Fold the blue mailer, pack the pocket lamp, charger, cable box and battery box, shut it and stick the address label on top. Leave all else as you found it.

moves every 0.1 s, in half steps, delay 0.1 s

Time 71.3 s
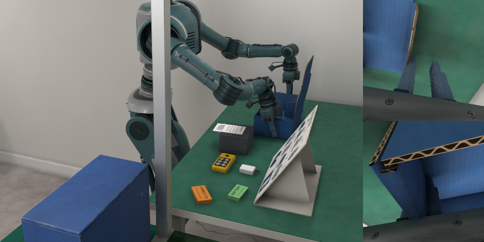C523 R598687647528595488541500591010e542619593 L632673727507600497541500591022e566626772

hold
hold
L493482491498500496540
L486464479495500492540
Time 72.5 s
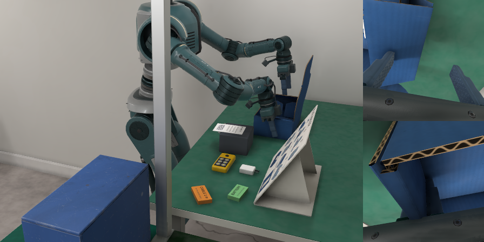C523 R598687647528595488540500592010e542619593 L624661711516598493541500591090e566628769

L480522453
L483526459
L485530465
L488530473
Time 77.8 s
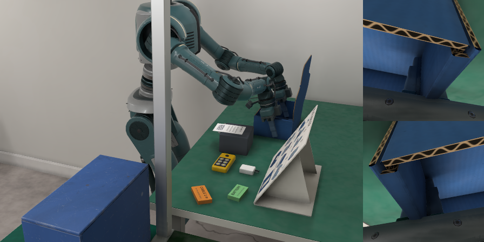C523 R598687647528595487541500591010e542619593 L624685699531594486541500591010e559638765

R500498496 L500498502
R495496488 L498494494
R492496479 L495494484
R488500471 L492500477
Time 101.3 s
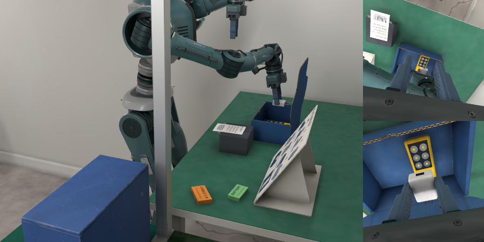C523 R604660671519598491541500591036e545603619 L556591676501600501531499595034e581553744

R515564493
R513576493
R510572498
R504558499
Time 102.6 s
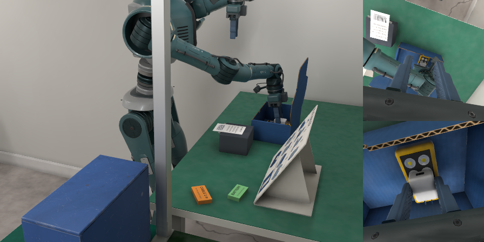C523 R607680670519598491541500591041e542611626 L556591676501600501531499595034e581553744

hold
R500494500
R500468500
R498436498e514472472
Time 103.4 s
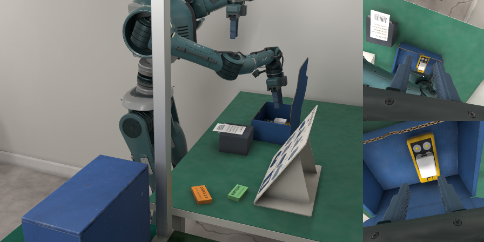C523 R603661668519598491544500590045e544604617 L556591676501600501531499595034e581553744

R430500394500520502500e464518383
R430506392500522502500e455514387
R430508394500522502500
R428506395500522502500
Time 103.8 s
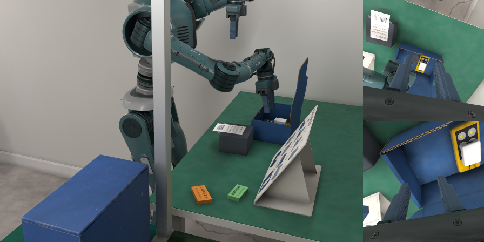C523 R589660646517598489557499582045e538607594 L556591676501600501531499595034e581553744

R428506395498522502500
R428506393498522502500
R430506394500522502500e418494413
R428506395500522502500e413486419
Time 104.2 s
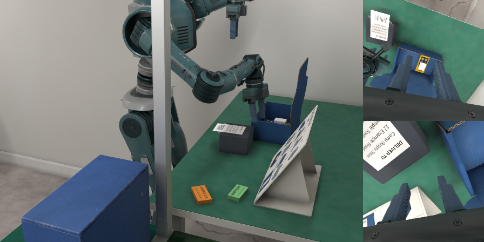C523 R574660623515598486569500572045e523609573 L556591676501600501531499595034e581553744

R428508395500522502500e407484428
R430508396500522500500e402478435
R428508397498522500500
R429508399498520500500
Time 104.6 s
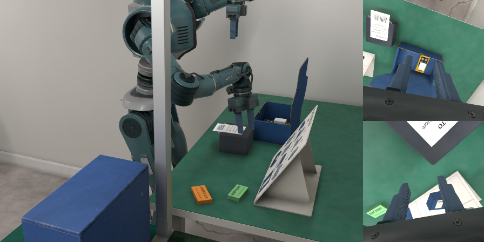C523 R558662600512598484580500560045e502605556 L556591676501600501531499595034e581553744

R429510397500522500500
R431510398500522500500
R429512397500522502500
R429514399500520500500
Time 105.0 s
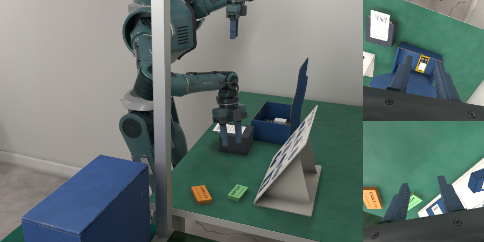C523 R543664578510598482589500546045e479597547 L556591676501600501531499595034e581553744

R429516397498520500500
R429518399498520500500
R429522401500522500500
R432522404500520500500
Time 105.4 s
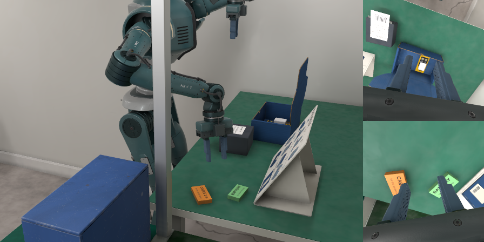C523 R528667556507598480595500532045e460586546 L556591676501600501531499595034e581553744

R441520419500518500500
R456516438500514500500
R474510465
R491502488
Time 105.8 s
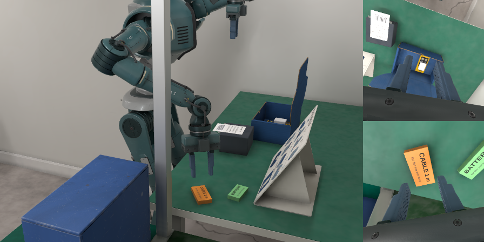C523 R516671540504598480598500521045e451578547 L556591676501600501531499595034e581553744

hold
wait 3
R502500502
hold
hold
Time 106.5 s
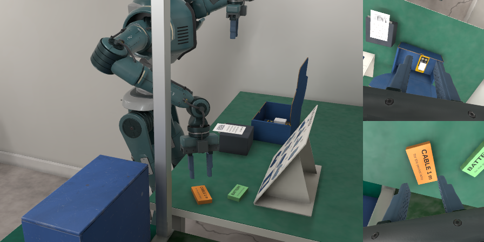C523 R516671539504598480598500521045e450578547 L556591676501600501531499595034e581553744

hold
R500516498500500500529
R499534496
R499548496
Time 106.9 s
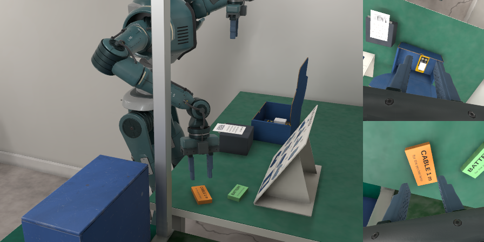C523 R516674539504598480598500521049e451578547 L555591676501600501531499595034e581553744

R500552498500498500500
R500546500
R500536500
R500528498
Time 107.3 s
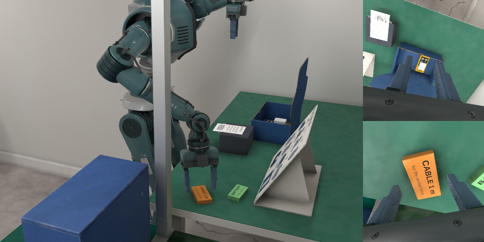C523 R516684539504598480598500522074e454583547 L556591676501600501531499595034e581553744

R500522500
R500512500
hold
hold
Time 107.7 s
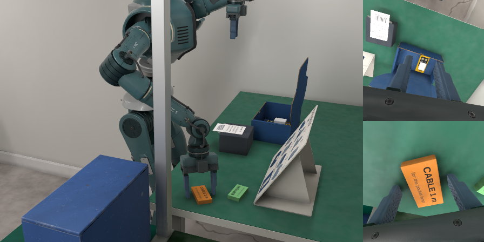C523 R516688539504598480598500522074e456586547 L556591676501600501531499595034e581553744

hold
hold
hold
R500498498
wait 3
R500500500500500500469
hold
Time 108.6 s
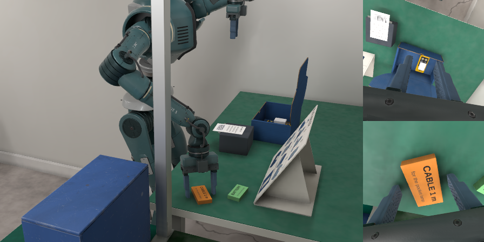C523 R516688539504598480598500522074e456586547 L556591676501600501531499595034e581553744

hold
hold
hold
hold
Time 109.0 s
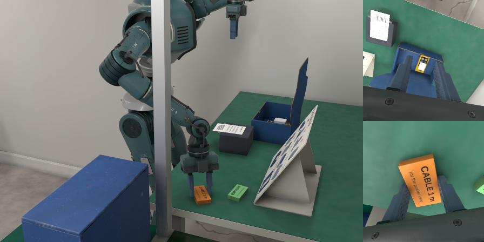C523 R516688539504598480598500522045e456586547 L556591676501600501531499595034e581553744

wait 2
R500468502
R506438511500498500500
R529436539500490500500
R552448571500482502500
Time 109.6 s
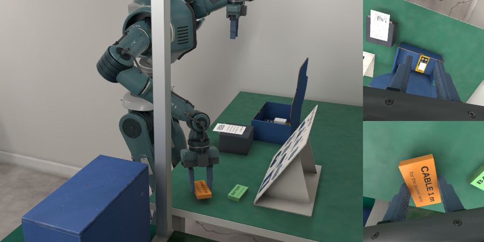C523 R517681540505598480598500522044e454582547 L556591676501600501531499595034e581553744

R567458592500480502500
R570464597500478500500e554534494
R571468599500478500500
R573468599500478500500
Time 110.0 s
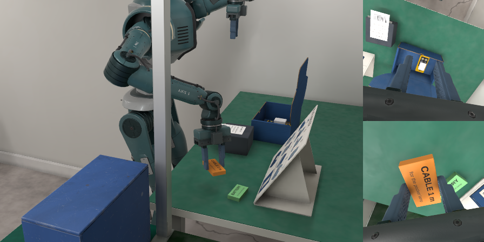C523 R529671558507598481593500536044e460587546 L556591676501600501531499595034e581553744

R571472601500478502500
R571472601500478500500
R571474599500478500500
R571474603502476500500e607534530
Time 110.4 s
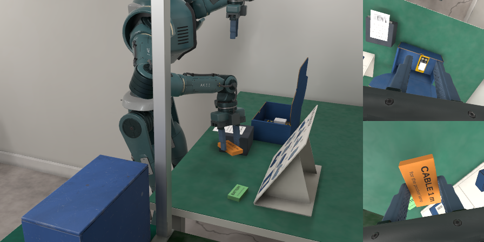C523 R545665579510598482586501551044e478597547 L556591676501600501531499595034e581553744

R573476603502476500500e608528538
R571480603500478500500e609524548
R569484602500478500500e604520557
R572486603500478498500e600516564
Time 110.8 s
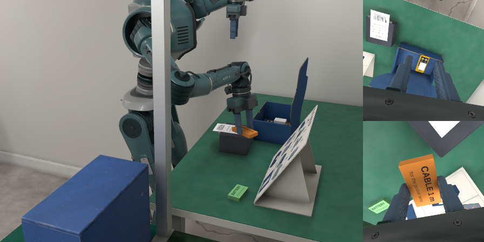C523 R560660602512598485576501565044e502604556 L556591676501600501531499595034e581553744

R573490603500476498500e595512571
R573492603500476500500e588506577
R574496605502476500500e582502585
R571502603502476498500e572498587
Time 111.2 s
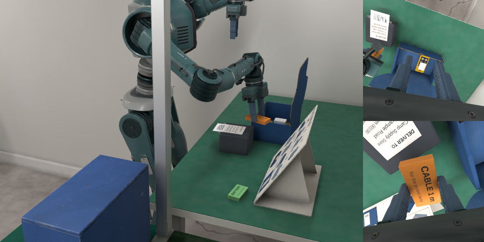C523 R576657624515598487563501577044e523606571 L556591676501600501531499595034e581553744

R571508603502476498500
R570512597500476498500
R561516585500478498500
R547516564502482498500
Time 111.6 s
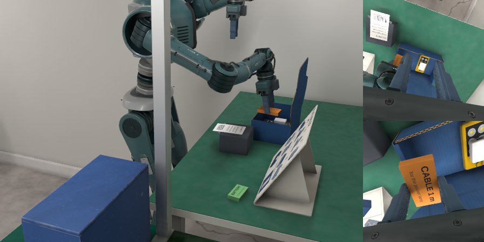C523 R591659646517598490549501587044e537606592 L556591676501600501531499595034e581553744

R528508533502490498500
R510502508
hold
hold
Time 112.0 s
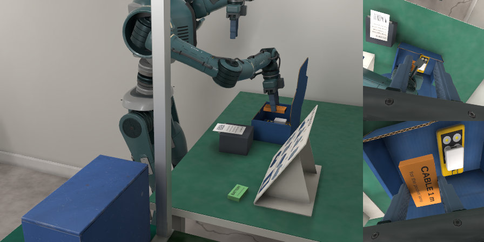C523 R598660655519598491541500591044e541606601 L556591676501600501531499595034e581553744

hold
hold
R505530497
R513560495
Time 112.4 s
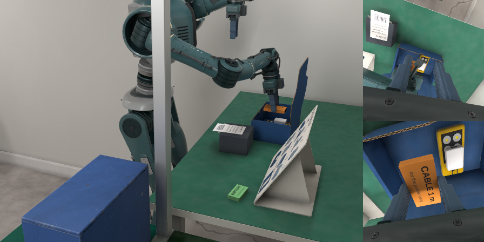C523 R598661655519598492541500591044e541606601 L556591676501600501531499595034e581553744

R511576496e495522515
R507576496
R505572497
R503562497
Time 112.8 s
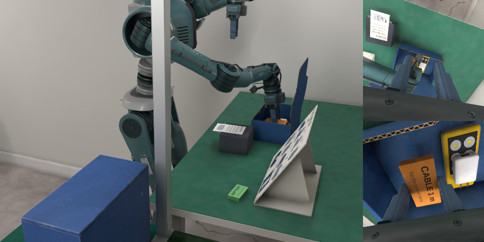C523 R600677654519598492541500591044e539611604 L556591676501600501531499595034e581553744

R502546500
R500532500
R502516500
hold
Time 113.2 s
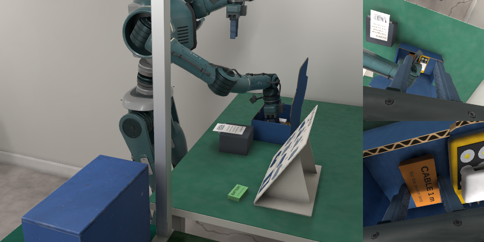C523 R600686654519598492541500591044e538615607 L556591676501600501531499595034e581553744

R500500500
hold
R500500498500500500510
hold
hold
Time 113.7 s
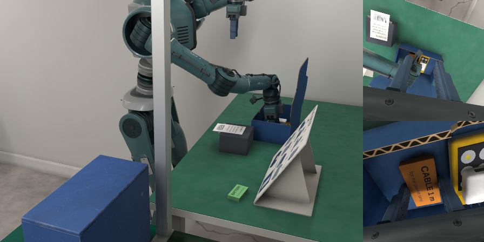C523 R601687654519598492541500591050e538616607 L556591676501600501531499595034e581553744

hold
R500494500
R498468500
R498436502
